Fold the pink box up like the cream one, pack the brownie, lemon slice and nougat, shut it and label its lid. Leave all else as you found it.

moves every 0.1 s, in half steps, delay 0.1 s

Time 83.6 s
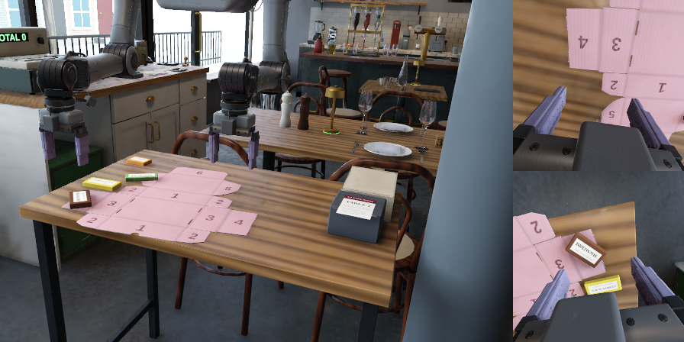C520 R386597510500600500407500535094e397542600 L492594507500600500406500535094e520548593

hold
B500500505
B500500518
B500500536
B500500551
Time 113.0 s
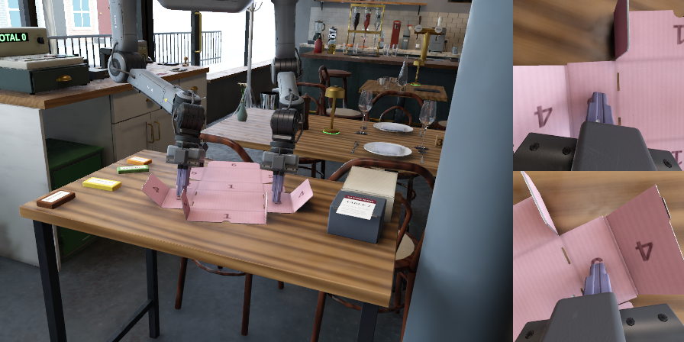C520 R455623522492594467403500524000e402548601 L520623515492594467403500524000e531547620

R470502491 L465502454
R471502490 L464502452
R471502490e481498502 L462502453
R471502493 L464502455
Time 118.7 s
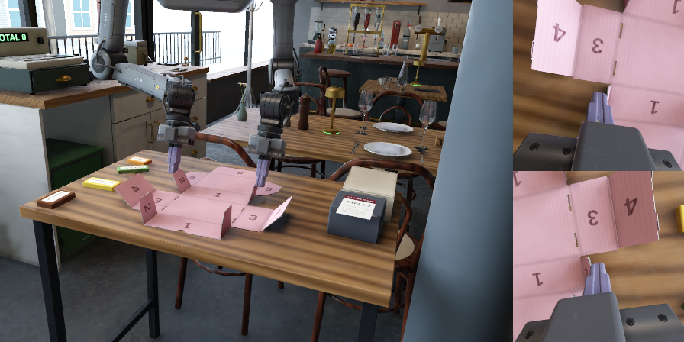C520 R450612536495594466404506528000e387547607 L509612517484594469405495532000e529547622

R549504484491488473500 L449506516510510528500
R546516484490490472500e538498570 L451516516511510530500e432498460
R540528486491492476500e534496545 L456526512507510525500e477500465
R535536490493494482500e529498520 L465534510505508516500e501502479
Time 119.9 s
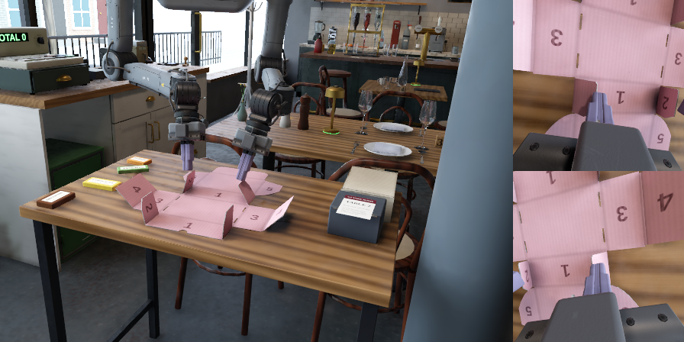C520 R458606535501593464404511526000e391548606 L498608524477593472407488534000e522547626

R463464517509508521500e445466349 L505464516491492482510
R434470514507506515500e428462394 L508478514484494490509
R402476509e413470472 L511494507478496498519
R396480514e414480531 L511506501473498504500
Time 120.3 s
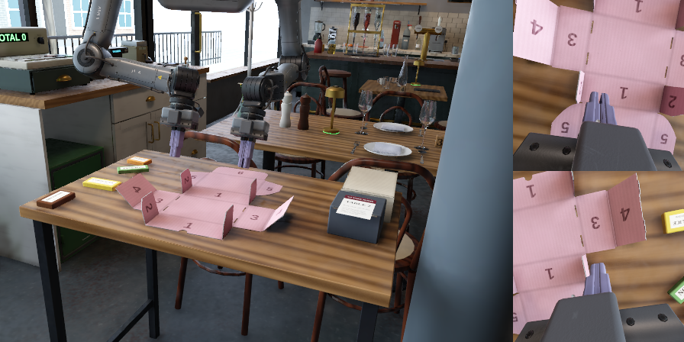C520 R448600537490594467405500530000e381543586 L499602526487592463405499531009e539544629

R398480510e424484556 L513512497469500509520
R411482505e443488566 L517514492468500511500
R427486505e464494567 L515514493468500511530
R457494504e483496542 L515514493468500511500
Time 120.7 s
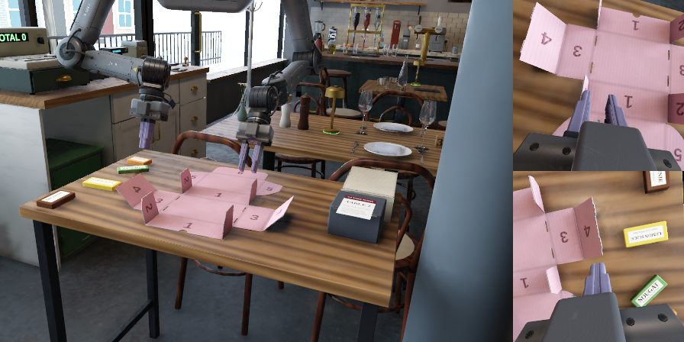C520 R425595539490594468405500530000e363539601 L502605525481578440405500531039e552539636

Re494498512 L517512492468500511500
R499500496 L511506494479500506500
L503502497
hold
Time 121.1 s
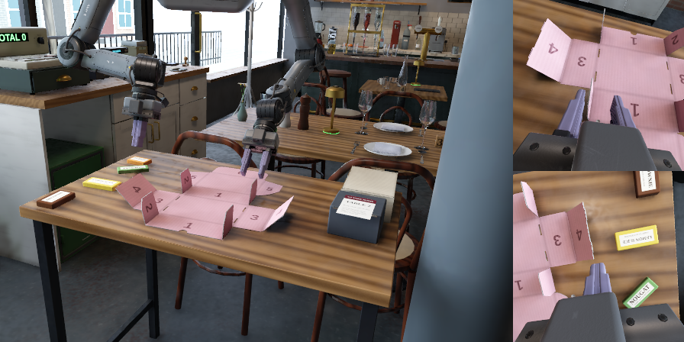C520 R423595539490594468405500530000e363539603 L505607524477567429405500531040e554537639

hold
L499516483
L497532464500498500500
L496534457
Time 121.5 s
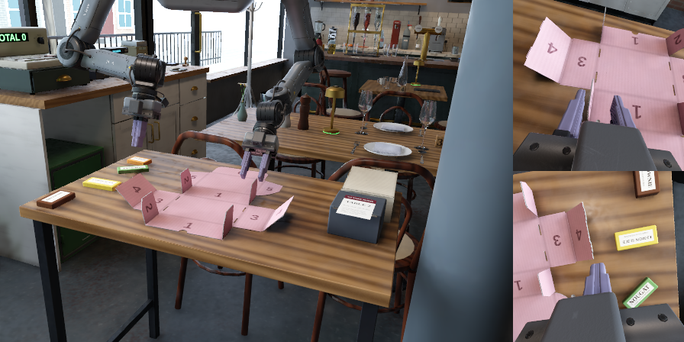C520 R423595539490594468405500530000e363539603 L504611520478567429405500530040e552539635

L498530466
L499518483500500500500
hold
L500500500
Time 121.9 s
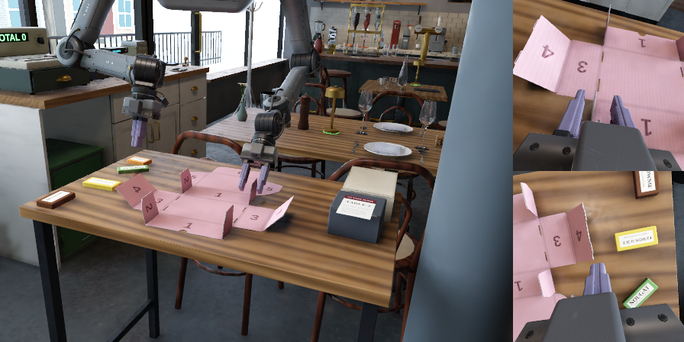C520 R423595539490594468405500530000e363539603 L504615516478567429405500530040e549541631

L502500499500500500460
hold
L500498500
hold
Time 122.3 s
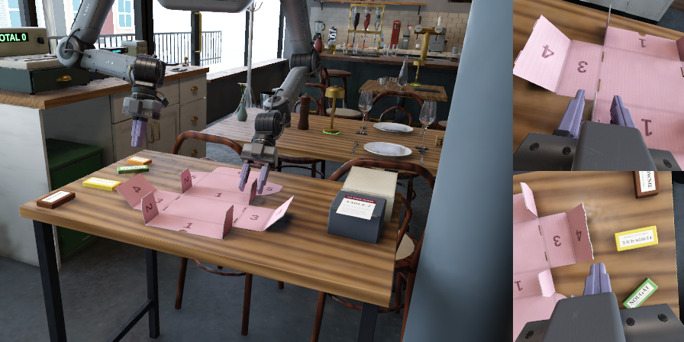C520 R423595539490594468405500530000e363539603 L504615515478567429405500530032e549541631

hold
hold
hold
hold
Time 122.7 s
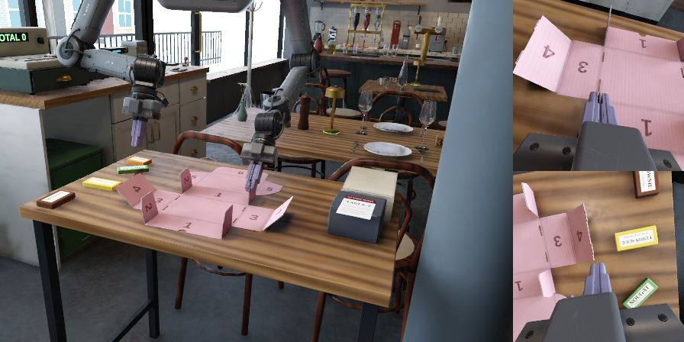C520 R423595539490594468405500530000e363539603 L504615516478567429405500530005e549541631

R499500498498498501510 L500502500502500499500
R497498493501486504507 L499502496512500496500
R492496483501472507509 L497502493525500493500
R491496479502464509500 L497502490531500491500
R489498480500464510507 L497504490532500489500
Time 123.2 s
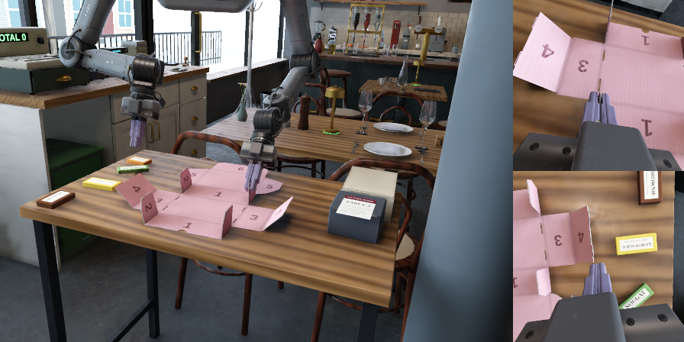C520 R422594537490594467402497520006e364540607 L504615514480574435405500530005e549542628

R489498480500466510500 L497504490532500489500
R492496481502466509504 L495504491532500489500
R491496479500464510500 L495504491532500489500
R491496482500464510505 L497506490532500489500
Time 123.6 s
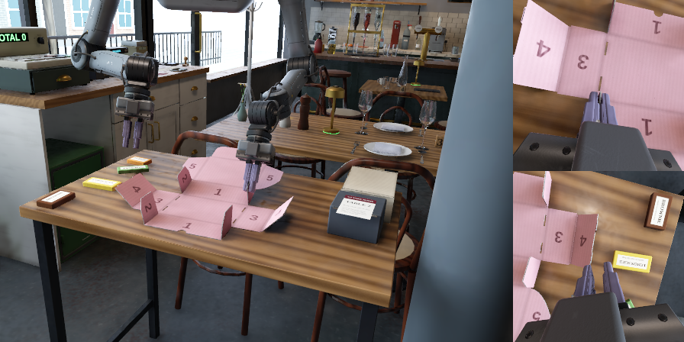C520 R420594532493594465401489489017e370542618 L503615512487590458405500530005e543546615

R489496480502466509500 L497506490532498492500
R489496480501466507504 L498506491531498491500
R491498482499464508500 L497508493532500489500
R491498482500464510505 L495508491532500489500
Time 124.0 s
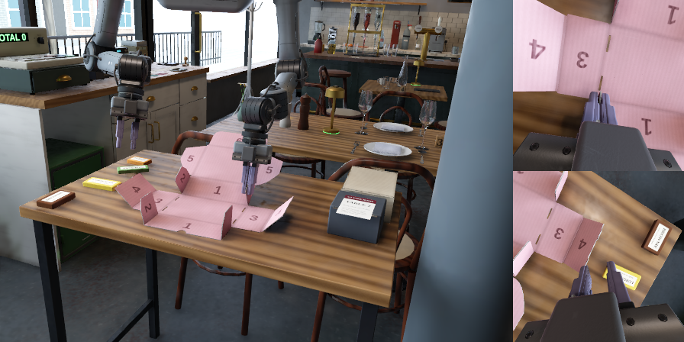C520 R418593528496593465407483466026e376544624 L502615510493597477404500529005e534548606

R489496480500466510500 L495510491531500491500
R492496481502466509504 L497510490529502492500
R491498482502466509500 L500508484518516493500
R491498482500466510504 L504504476504530499500
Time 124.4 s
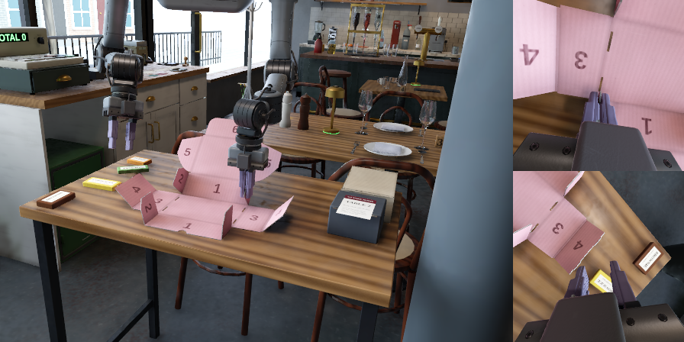C520 R416592523499594465423477440035e386546627 L502616507501600503405500532005e523546589

R492498483500464510500 L507504477500536500500
R489496480502464509505 L506504475500536500500
R491496479502466509500 L507504477498536501500
R492496481500466510504 L506504479498536501500
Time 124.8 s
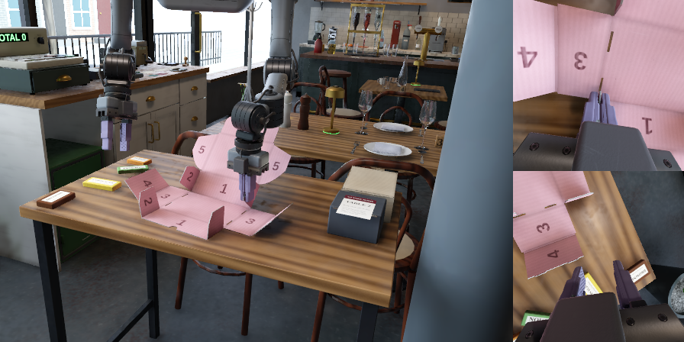C520 R414592519502594466444473422044e393547626 L503616502502600504417499555005e524545583

R491496482500466510500 L503504485499536498500
R489496480502466509505 L500504484497536500500
R489496480502466509500 L502504486498536501500
R491496482500464510504 L500504487498536501500
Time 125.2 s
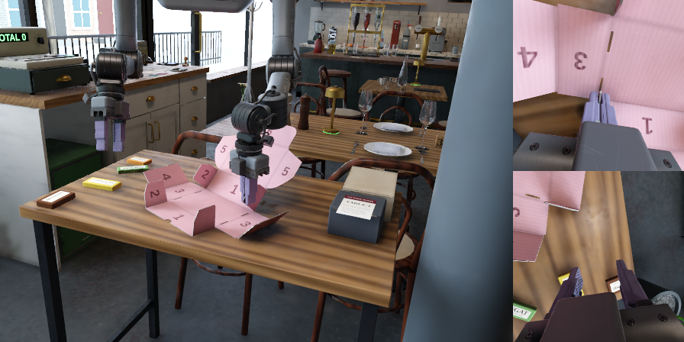C520 R412591515504594467466470411053e398548623 L503616499503600503432500574005e526543579

R489496480500464510500 L497504490500536500500
R491498482502466509504 L494504492500538500500
R492496481502466509500 L492504493498538501500
R491498482502466509505 L491504495498536501500
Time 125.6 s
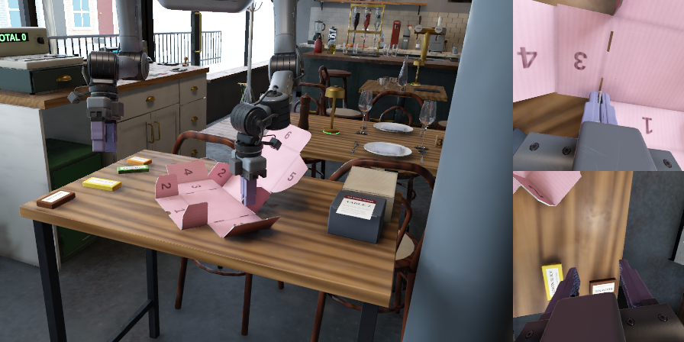C520 R410590511506595469496469405061e404548616 L503616496503600502458499591005e528541574

R488498482500466510500 L487504497498536501500
R488496482499468508500 L485504497498536501500
R494498489501480504500 L484504500498536501500
L484504503501536502500
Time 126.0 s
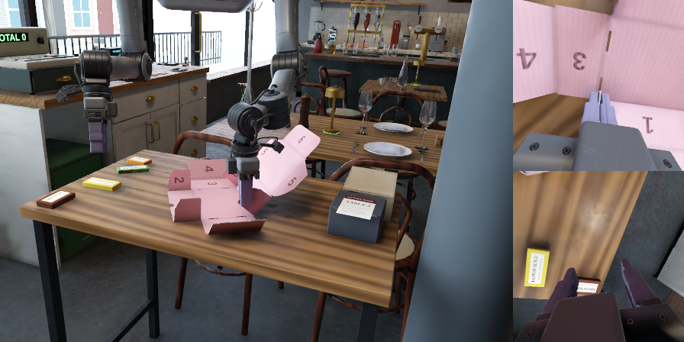C520 R408590507507595471520470407066e407548611 L501616495504600501481500598005e529540571

L481504505501536502500
L477504506501538502500
L477504506498538501500
L478504508498534501500
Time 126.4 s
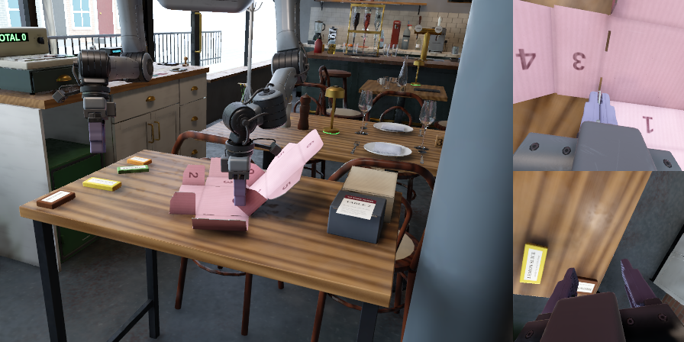C520 R408590507507596472523471407066e407548610 L497616496504600500508499600005e530539569

R498500501 L485504507501522502500
L493504503501508502500
hold
hold
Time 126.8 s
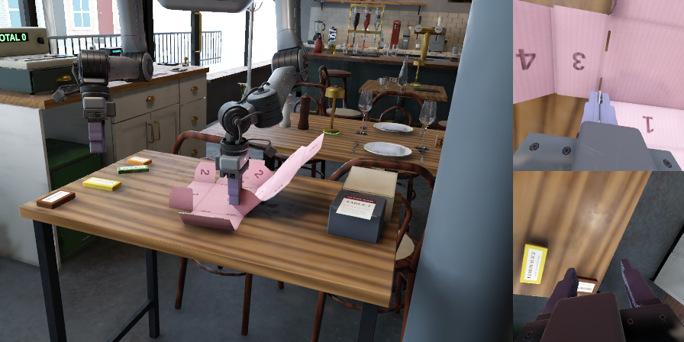C520 R408590507507596472523471407066e407548610 L495616496504600499525500597005e530538567

L487504506500514503500
L476504509500530503500
L472504513500536500500
L470504514500538500500
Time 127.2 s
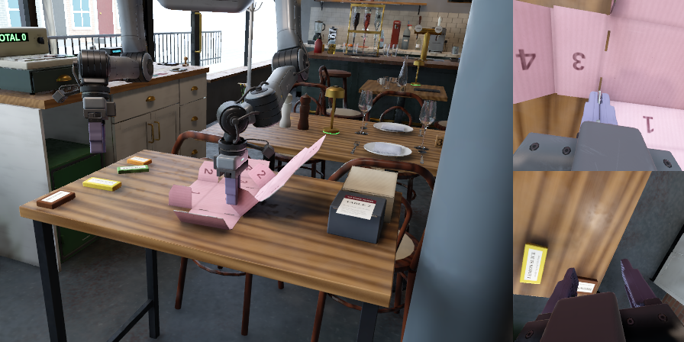C520 R408590507507596472523471407066e407548610 L493616497503600499535500594005e530538567

L467504514501538502500
L467504514501536502500
L464504513500536503500
L463504514500538503500
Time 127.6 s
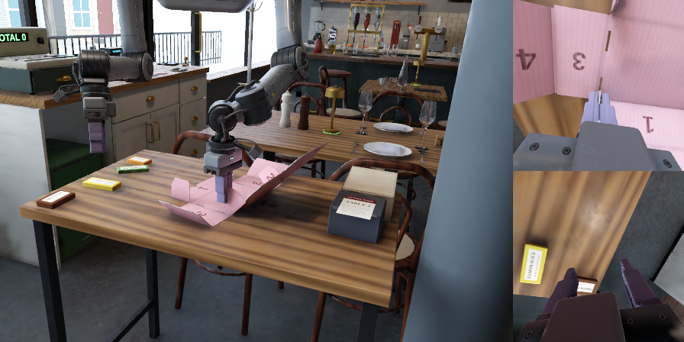C520 R408590506507596472523471407066e407548610 L487616499504600498559499580005e529536565

L464504516501538502500
L465504518501536502500
L466504522501536502500
L468504524501536502500
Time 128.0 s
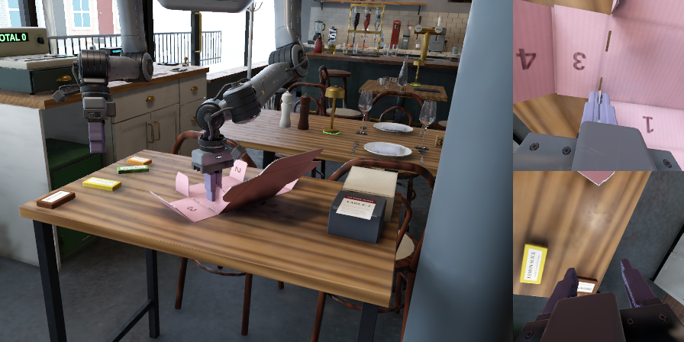C520 R408590506507596472523471407066e407548610 L480616502503600497579499561005e528535563

L470504524500536503500
L473504524498534501500
L482510519489522496500
L490514513475508492500
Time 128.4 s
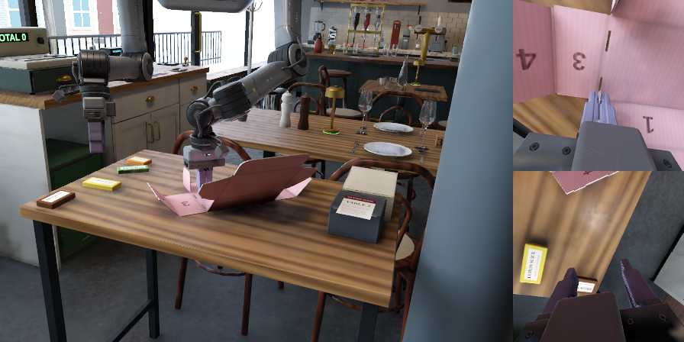C520 R408590507507596472523471407066e407548610 L474616507503600495593499536005e529535563

L493516513472502491500
L494518515472502491500
L494518515472502491500
L494518515474500493500
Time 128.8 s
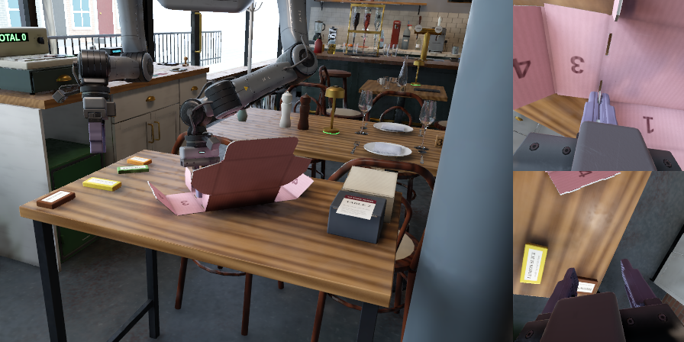C520 R408590506507596472523471407066e408548610 L473618508511596475594499535005e535536564

L494518515475500492500
L493520513475500492500
L494520512474502493500
L497520513474502493500
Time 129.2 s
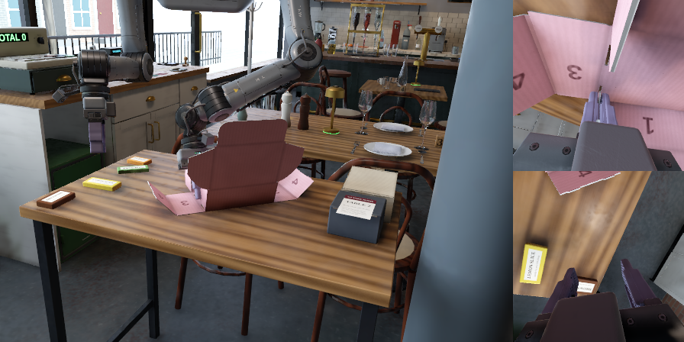C520 R408590506507596472523471407066e407548610 L472620509518587454594499535005e537532559

L496520511475500492500
L496518511478500492500
L501512507496500498500
L506508508511502504500
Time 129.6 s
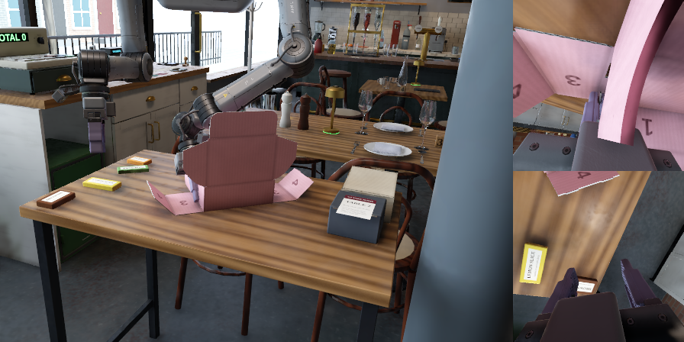C520 R408589506507596471523471407066e407548610 L471622510523577440593500536005e532529554

L507502505523502507500
L504498502532502511500
L503498500533500512500
L504498499532500511500
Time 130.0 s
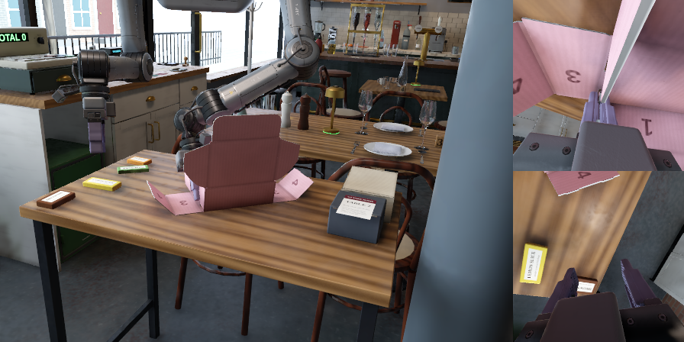C520 R408590507507596472523471407066e407548610 L471620510517587453594500535005e538532560

L504498499532500511500
L506498498532500511500
L506498498532500511500
L505498496532500511500
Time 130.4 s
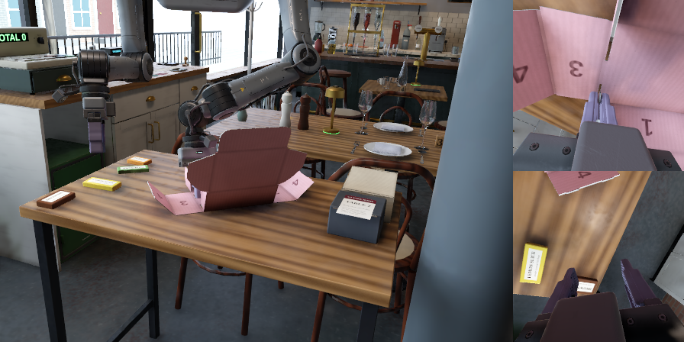C520 R408590507507596472523471407066e407548610 L472618509511595472594500535005e536536565

L505496496533500512500
L506496498530500512535
L503498500518500506500e473498496
L500500503507500502500
